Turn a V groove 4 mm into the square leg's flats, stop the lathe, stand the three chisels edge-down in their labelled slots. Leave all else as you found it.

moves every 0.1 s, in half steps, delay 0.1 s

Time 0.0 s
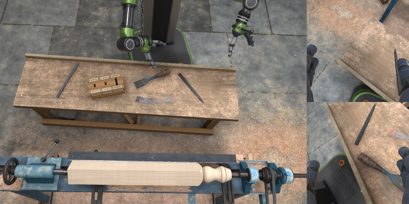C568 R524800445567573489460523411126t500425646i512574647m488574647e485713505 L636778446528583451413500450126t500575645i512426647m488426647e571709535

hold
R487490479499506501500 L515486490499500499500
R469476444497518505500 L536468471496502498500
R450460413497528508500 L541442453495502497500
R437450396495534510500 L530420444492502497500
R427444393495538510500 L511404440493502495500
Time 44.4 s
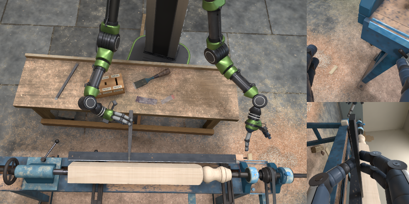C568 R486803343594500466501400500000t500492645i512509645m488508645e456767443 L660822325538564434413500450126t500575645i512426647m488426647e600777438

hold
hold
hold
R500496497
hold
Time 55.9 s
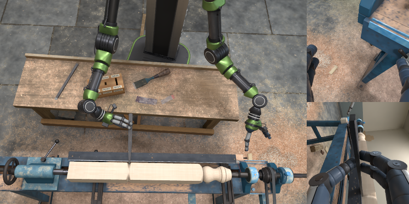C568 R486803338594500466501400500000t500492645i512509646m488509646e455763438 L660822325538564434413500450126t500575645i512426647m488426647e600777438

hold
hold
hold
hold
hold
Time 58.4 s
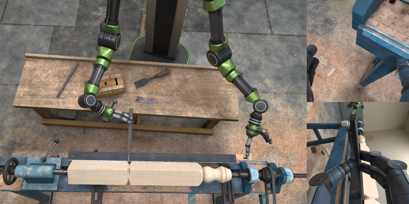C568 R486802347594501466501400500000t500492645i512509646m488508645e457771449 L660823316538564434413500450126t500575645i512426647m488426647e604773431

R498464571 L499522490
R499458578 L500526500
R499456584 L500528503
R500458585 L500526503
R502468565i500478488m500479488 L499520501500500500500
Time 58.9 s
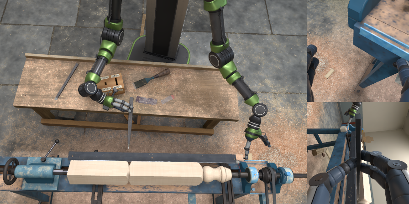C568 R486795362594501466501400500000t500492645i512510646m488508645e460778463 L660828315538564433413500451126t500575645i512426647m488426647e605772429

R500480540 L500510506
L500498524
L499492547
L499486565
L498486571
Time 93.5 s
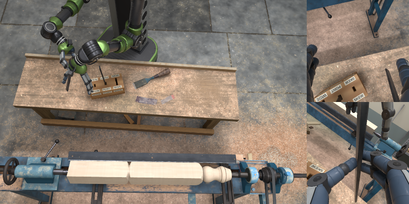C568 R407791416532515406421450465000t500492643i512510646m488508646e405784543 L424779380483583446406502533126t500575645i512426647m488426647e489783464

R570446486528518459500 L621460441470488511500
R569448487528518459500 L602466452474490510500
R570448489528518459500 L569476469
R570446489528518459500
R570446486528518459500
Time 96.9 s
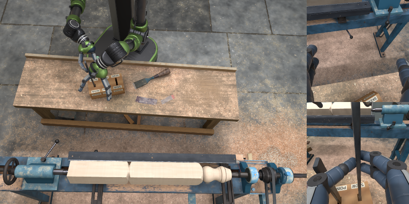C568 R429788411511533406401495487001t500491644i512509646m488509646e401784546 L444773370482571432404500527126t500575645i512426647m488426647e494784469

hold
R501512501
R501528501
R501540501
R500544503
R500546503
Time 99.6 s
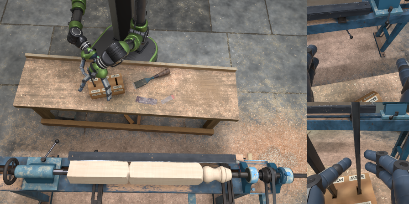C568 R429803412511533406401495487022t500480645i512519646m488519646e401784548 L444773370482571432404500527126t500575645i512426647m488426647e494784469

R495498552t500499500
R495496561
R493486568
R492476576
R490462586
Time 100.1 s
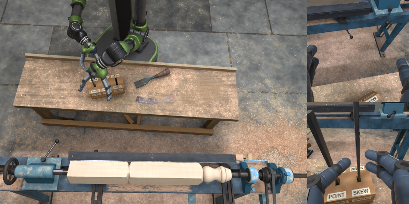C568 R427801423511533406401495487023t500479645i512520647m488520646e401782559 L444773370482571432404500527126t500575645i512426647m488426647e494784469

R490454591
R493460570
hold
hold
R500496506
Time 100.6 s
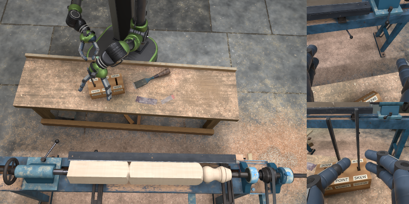C568 R426795435511533406401495487023t500479645i512520647m488520646e401777571 L444773370482571432404500527126t500575645i512426647m488426647e494784469

hold
hold
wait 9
R462490502506512498500t500495500i500505500m500505500 L467490529500502500500t500495500i500504500m500504500
R422480502510522494500t500487500i500513500m500513500 L436482557500506500500t500487500i500512500m500512500
R388470503515532492500t500480500i500520500m500521500 L406476583500508500500t500488500
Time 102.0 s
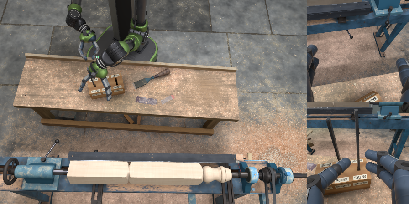C568 R422794435507535407401496491034t500474645i512525647m488525646e403777571 L441772373481571432404501527120t500569646i512432647m488432647e493784470

R374466505516536491500t500475500i500525500m500525500 L395472593499510501500t500488500i500510499m500510499
R369464503517538493500t500474500i500527500m500527500 L392472595499510501500t500488500i500510499m500510499
R368464502517540493500t500473500i500527500m500527500 L391472597499512501500t500488500i500511500m500511500
R368466502517540493500t500475499i500523500m500523500 L391472597501512501500t500489500i500512500m500512500
R368466502517540493500t500483500 L391472597501512501500t500488500i500512500m500512500
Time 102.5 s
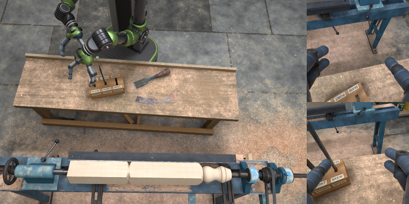C568 R399789435490544411401501512106t500438646i512561648m488561647e413778568 L422767389477570433406501533087t500551646i512448647m488448647e491784471

R367464503517540493500i500509499m500509499 L392472595501510501500t500488500i500512500m500512500
R367464503517540493500t500497500 L395474596500510500500t500488500i500512500m500512500
R367464503517540493500 L405482592500512500500t500498500i500502500m500502500
R368464502517540493500i500501500m500501500 L421494589500514500500t500494499i500505500m500505500
R368464502517540493500 L445512583501516501500t500496500
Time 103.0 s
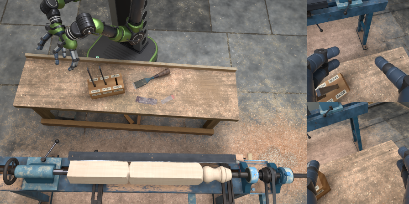C568 R373783435471555422407504537126t500425646i512573647m488574646e414782554 L402763406473571435408501539059t500538646i512462647m488461647e484784470

R367464500517540493500 L470528577501516501500i500505500m500505500
R367464500517540493500 L498548571501518501500t500498500i500502500m500502500
R367464500519540494500 L523566565501518501500t500490498i500508499m500508499
R368464502519540494500 L549584558500520500500t500499500i500502500m500502500
R375466501517538493500 L566598554500522500500t500502500i500501500m500501500
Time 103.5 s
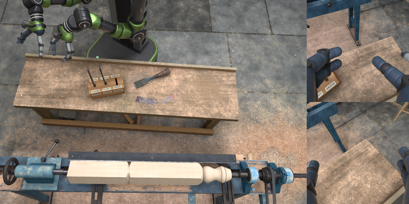C568 R347776435456565438420502560126t500424646i512574647m488574646e403785536 L398770420466571438413500549043t500529645i512469646m488469646e495785477

R408474501513528494500 L579606550500522500500t500505501
R446484502 L583610549500524500500
L586610549500522503500
L586612549500522503500
L586612549501522501500
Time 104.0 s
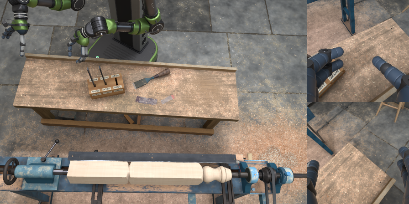C568 R333773436450571450430501571126t500424646i512574647m488574646e395784527 L412791430457571444421500562048t500533646i512468646m488468646e522780494

L586612549500522500500
L586612549500522500500
L582606548500522500500
L560578535
hold
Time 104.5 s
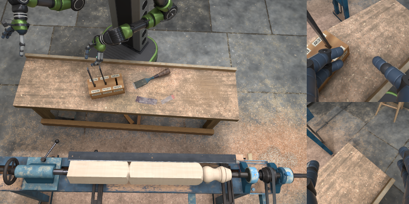C568 R333773436450571450430500571126t500424646i512574647m488574646e395784527 L428812439449571451431500572048t500533646i512468646m488468646e534771512

hold
R500498500 L505506503
hold
hold
B500501500
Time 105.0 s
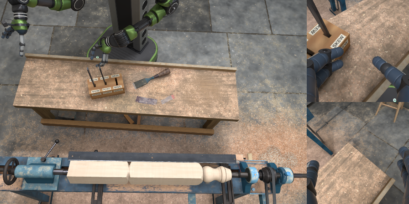C568 R333773436450571450430500571126t500424646i512574647m488574646e395784527 L431816441448571452433500574048t500533646i512468646m488468646e534770514

B499507501
B496519502
B493533503
B491545504
B490555505
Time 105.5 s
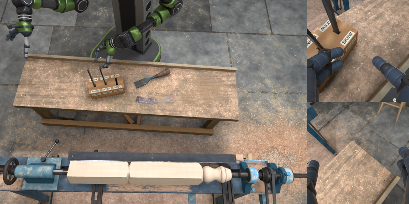C568 R344773431451571450429500570126t500424646i512574647m488574646e406784523 L443816437448571452432500573048t500533646i512468646m488468646e545770511

B488561506
B487564507
B488564507
B489560506
B490553505
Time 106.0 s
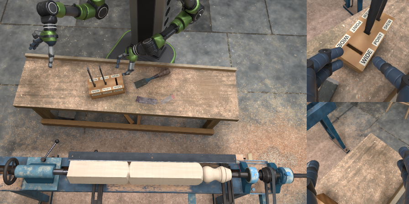C568 R381772416451571449427500569126t500424646i512574647m488574646e437784511 L479816425449571451430500572048t500533646i512468646m488468646e576770502

B491543504
B494531503
B497517502
B497508499
B491508492
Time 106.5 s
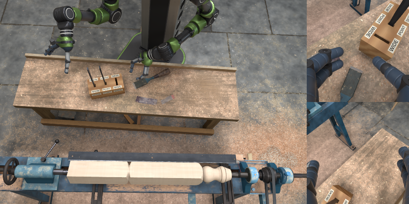C568 R392773412452571448427500568126t500424646i512574647m488574646e451784506 L490816421449571451430500571048t500533646i512468646m488468646e591770498

L499498501 B483516483
B473527475
B466536468
B459542462
B456546458
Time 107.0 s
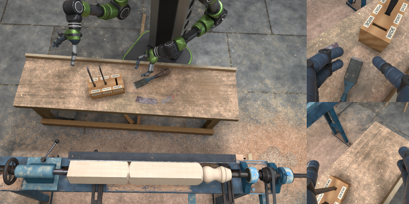C568 R403772430447571453434500575126t500424646i512574647m488574646e471784517 L502816430445571455437500578048t500533646i512468646m488468646e609770497

B454548456
B454548456
B456546457
B460542461
B465536467
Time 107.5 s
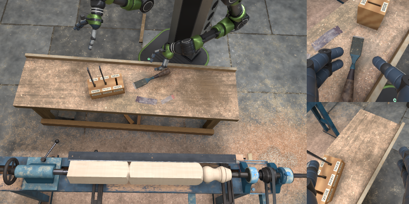C568 R426772455441571461446500584126t500424646i512574647m488574646e505784532 L523816440439571464449500586048t500533646i512468646m488468646e638770490

B472528474
B481520482
B490510490
hold
hold
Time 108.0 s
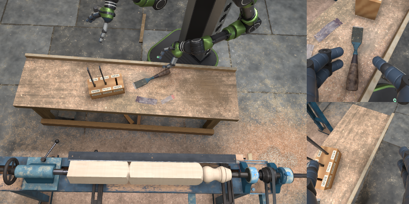C568 R435772464438571465451500587126t500424646i512574647m488574646e519784536 L531816443437571468455500589048t500533646i512468646m488468646e649770487

hold
hold
hold
L502538496
L501572492
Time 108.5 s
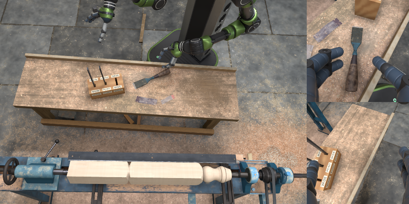C568 R434773464439571465451500587126t500424646i512574647m488574646e518784536 L530817443437571468455500589048t500533646i512468646m488468646e649770487

L501574492
L500548494
hold
hold
hold
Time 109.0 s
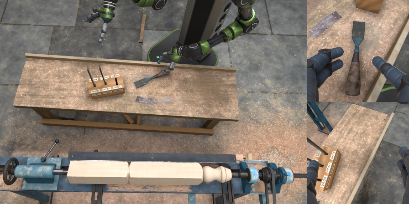C568 R434773464439571465451500587126t500424646i512574647m488574646e518784536 L530826442437571468454500589048t500533646i512468646m488468646e647771487

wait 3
L499528499506502489500
L498556494511502479500
L495578491516502470500
L495584491516502467500
L493576493513502472500
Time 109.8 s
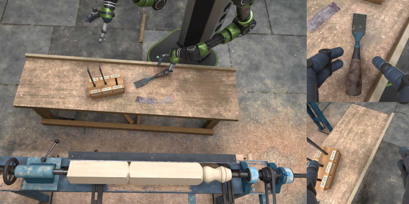C568 R434773464439571465451500587126t500424646i512574647m488574646e518784536 L530834441444578473455500590048t500533646i512468646m488468646e640775484

L493564493508502479500
L492552494505500488500
L490542495
L490538495
L490534495
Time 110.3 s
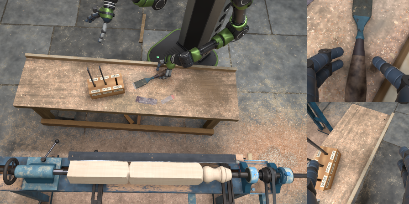C568 R434773464439571465451500587126t500424646i512574647m488574646e518784536 L529846440453585477456500590048t500533646i512468646m488468646e634778480

L492524497
hold
hold
hold
hold
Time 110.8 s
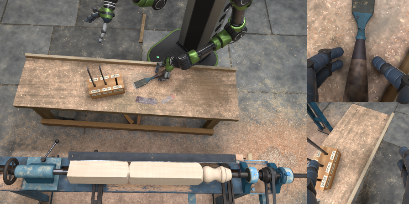C568 R434773464439571465451500587126t500424646i512574647m488574646e519784536 L527850439454586477456501590048t500533646i512468646m488468646e632779479

Lt500495500i500505500m500504501
hold
Lt500495500i500505500
Lt500495500i500505500m500505500
Lt500495500i500505500m500505500
Lt500495500i500505500m500505500
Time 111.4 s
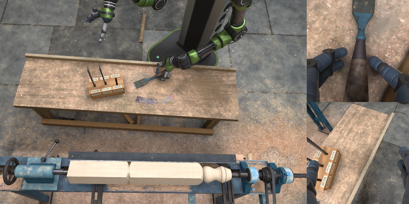C568 R434773464439571465451500587126t500424646i512574647m488574646e519784536 L527850439454586476456501590036t500525646i512476646m488470647e632779479

Lt500495500i500505500m500506500
Lt500495500i500505500
Lt500500499i500505500
Lt500501500i500505500m500506500
Li500505500
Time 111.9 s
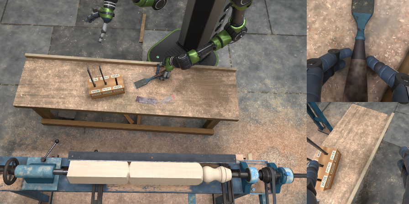C568 R434773464439571465451500587126t500424646i512574647m488574646e519784536 L527850439454586476456501590028t500523645i512483646m488472647e632779479

Li500505500m500506500
Li500505500m500506500
Li500499500m500506500
Lm500506500
Li500499499m500507499
hold
Lm500507500
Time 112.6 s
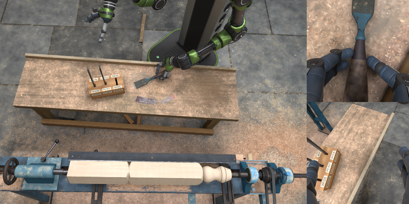C568 R434773464439571465451500587126t500424646i512574647m488574646e518784536 L527850439454586476456501590025t500523646i512484646m488478647e632779479

hold
Lm500505500
L501504501m500506499
Lm500507499
hold
Lt500494498i500503499m500505498
Lt500482493i500512496m500513495
Lt500473488i500519492m500521491
Lt500472487i500520491m500523490
Lt500474487i500520491
L501498501m500524490
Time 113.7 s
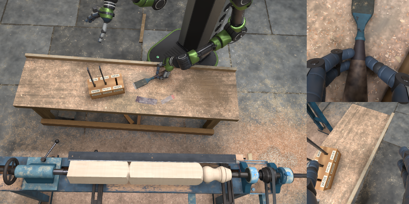C568 R434773464439571465451500587126t500424646i512574647m488574646e518784536 L527850439454585477456501590017t500519644i512486646m488483646e632779479

L501494501
L501482501t500475488i500521491
L501464501
L501440501t500477490i500519492m500522491
L501414501t500475488i500521490m500524489
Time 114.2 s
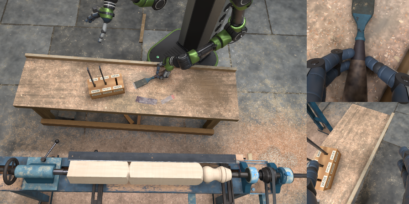C568 R434773464439571465451500587126t500424646i512574647m488574646e518784536 L527846439454586477456500590017t500519644i512486646m488483646e633779479

L501414501
L501436501
hold
hold
hold
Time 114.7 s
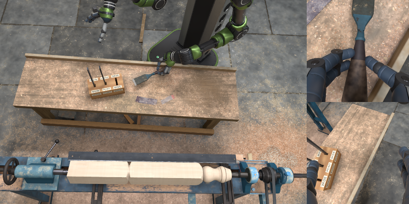C568 R434773464439571465451500587126t500424646i512574647m488574646e518784536 L527835439454586477456500590017t500519644i512486646m488483646e635778480

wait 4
L500498500
hold
hold
R508530501501490499500 L490484498480514504500
R518562500503480495500 L483472496457530509500
R526590499506472492500 L476462494438542512500
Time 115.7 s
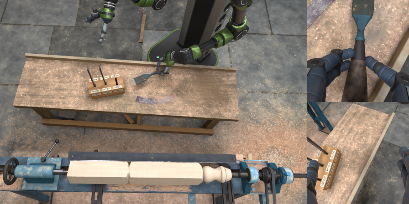C568 R436778464442572462446500584126t500424646i512574647m488574646e520784537 L525833439450581471463510592017t500519644i512487646m488483646e635778480

R528600499506470492500 L475460493431548513500
R527604497506468492500 L472458490430550511500
R527600497506470492500 L472458490430552511500
R521572497503476495500 L471456491429552510500
R514542498 L471456491430552508500
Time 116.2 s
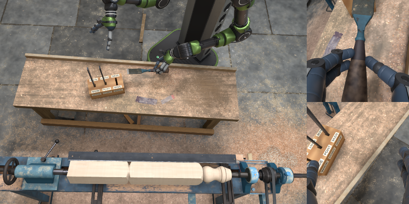C568 R440795463452576456432500573126t500424646i512574647m488574646e524785540 L520826436434562458489547588017t500519644i512487646m488483646e639777476

R507516502 L471456488429552507500
L471456488430552506500
R501500501 L470456487429552504500
L471456488429552501500
L471456485431552500500
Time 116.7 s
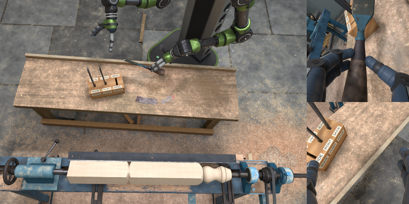C568 R441797463454576455430500571126t500424646i512574647m488574646e525785540 L514818434417540460513582556017t500519644i512487646m488483646e639777474

L471456485429552498500
L470456484429552496500
L468454485428552494500
L468454485428552491500
L468452485427550490500
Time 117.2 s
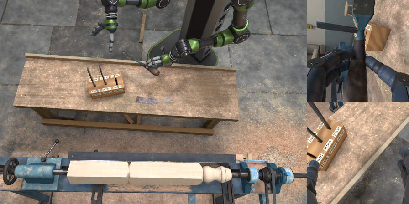C568 R441797463454576455430500571126t500424646i512574647m488574646e525785540 L507809431407527476526596506017t500519644i512487646m488484646e635779474

L470452484427548487500
L467450484427548487500
L467450484427546484500
L467450484427544481500
L467448487428542479500
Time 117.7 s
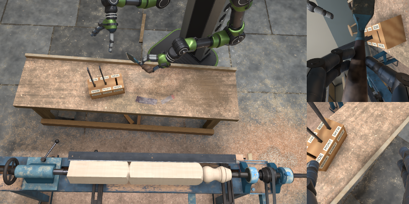C568 R441797463454576455430500571126t500424646i512574647m488574646e525785540 L501800429405529494529583453017t500519644i512487646m488484646e628781472

L465446485426542477500
L465446485425540476500t500475489i500521489
L465448485426538474500
L464446486425536473500
L464444486425534470500
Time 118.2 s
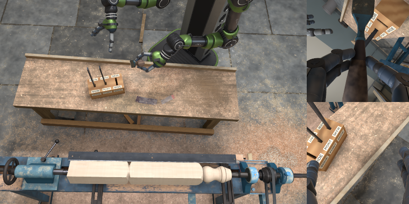C568 R441797463454576455430500571126t500424646i512574647m488574646e525785540 L493790426411546501520540411017t500520644i512487645m488484646e618784467

L464444486426530467500
L462444488426528464500
L461442489424524463500
L461442489424522463500
L461442489425518460500
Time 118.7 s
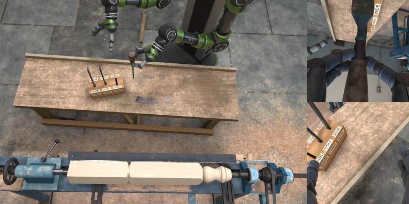C568 R441797463454576455430500571126t500424646i512574647m488574646e525785540 L486780423424564488506489401017t500520644i512487645m488484646e604785462

L461444489427516460500
L460448490436510463500
L458456492448504471500
L458468492466498482500
L455482492483492493500
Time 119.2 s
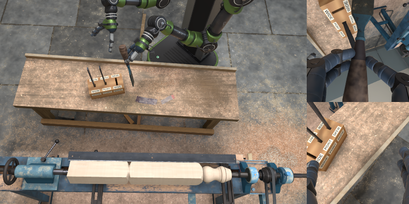C568 R441797463454576455430500571126t500424646i512574647m488574646e525785540 L479773420437571467495455411017t500520644i512487645m488484646e589784461

L455498492504488507500
L452510491523482520500
L452524491540480534500
L452532491554476543500
L452538491562476549500
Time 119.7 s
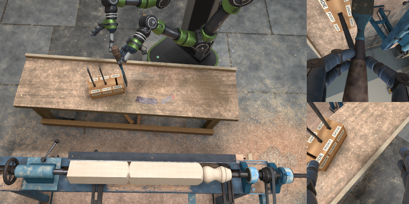C568 R441797463454576455430500571126t500424646i512574647m488574646e525785540 L469775419432567470510468406017t500520644i512487645m488484646e582782460

L454538493562476549500
L468526494546482537500
L482514497527488522500
hold
hold
